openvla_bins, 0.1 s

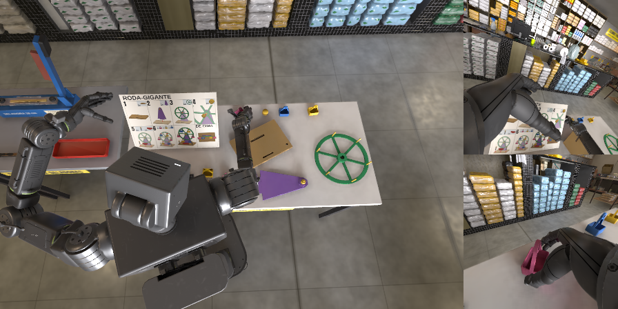R 47 -226 1374, -37 -12 92, 78 -59 23, 61, tips 13 3 105, 20 76 105, 5 76 105, -9 34 55, -18 33 51. L -399 -153 830, 87 1 50, 19 92 -35, 81, tips 13 10 103, 18 -89 104, 3 -89 105, -11 -90 102, -24 -88 86. Base. Camera 1228, 1 -36 -93

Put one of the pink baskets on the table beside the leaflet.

128 128 128 128 128 128 193 128 128 128 128 128 128 128 128 128 128 128 128 128 128 128 128 128 128 128 128 128 255 128 128 128 128 128 128 128 128 128 128 128 128 128 128 128 128 128 128
